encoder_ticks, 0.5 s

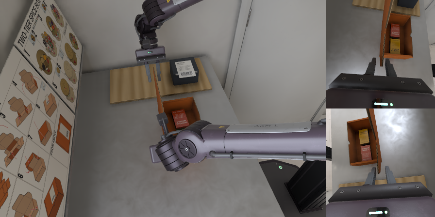R joints 94 30 -137 38 -44 63 -147, 643 -322 1027, -1 47 -88, 100 -5 -4, 26. L joints 93 10 -130 52 -24 45 -109, 642 0 1013, -3 -56 -83, -100 -1 4, 26. Torso joints 869. Base. Camera 692 387 1653, -7 -65 -75, -99 16 -5
3117,2384,485,2481,1542,2764,380,26,3104,2158,569,2637,1779,2560,803,26,869,0,0,2048

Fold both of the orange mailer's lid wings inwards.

3117,2382,483,2479,1543,2764,380,0,3105,2156,568,2633,1777,2563,804,0,869,0,0,2048
